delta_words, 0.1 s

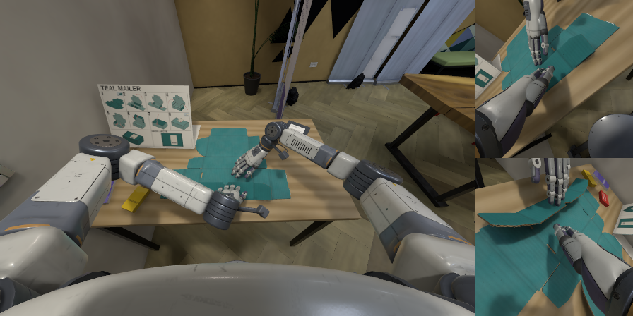R 88 616 413, 17 99 0, -95 16 -28, 31, tips 55 104 74, 27 143 97, 3 155 99, -17 145 97, -40 123 85. L -16 579 205, -1 98 -17, -9 -17 -98, 29, tips 55 -104 75, 27 -143 97, 3 -153 103, -18 -145 98, -40 -123 85. Base. Head 0 52. Camera 1402, 0 78 62, 100 0 0

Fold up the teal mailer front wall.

R right 8 down 20 near 3 ccw 2 tipright 6 close 15i500500500m511469524r500500500l500500500 L left 1 down 20 away 4 tipnear 2 open 3t500500500i500499500m501494492r500500500l500500500 B500500500
